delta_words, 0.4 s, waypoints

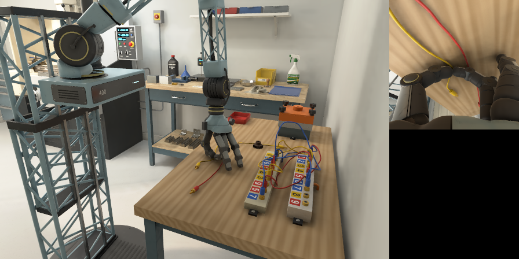R 82 463 925, 0 98 -17, 61 -14 -78, 0, tips 0 -15 157, 30 101 173, 0 6 160, -30 102 173. Base. Camera 1350, 0 35 94, 100 0 0

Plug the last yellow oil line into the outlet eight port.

R right 0 tipaway 0 open 34t500485501i500523484m500522500r500523483 B500500500
